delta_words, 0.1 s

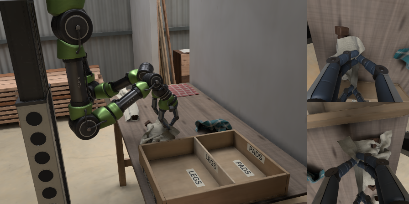R 46 571 1207, -2 100 0, -97 -2 -23, 0, tips 0 -8 145, 12 4 145, -12 4 146. L 16 563 1342, 0 100 0, 97 0 26, 0, tips 0 5 147, 12 -7 147, -12 -5 148. Base. Camera 685, -2 35 94, 100 4 0

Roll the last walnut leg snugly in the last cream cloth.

R right 0t500507497i500497499m500495498 L left 2 tipaway 0t500489495i500507497m500509496 B500500500
